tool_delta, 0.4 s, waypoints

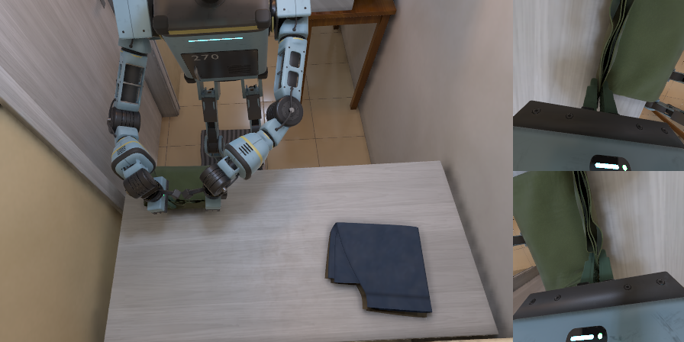R -332 1101 448, 21 98 7, 5 7 -100, 5. L -195 1100 452, -21 98 5, -5 -6 100, 7. Base. Camera 1153, -3 89 46, 100 3 0

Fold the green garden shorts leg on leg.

R498507509500500500495 L498493511500500500501
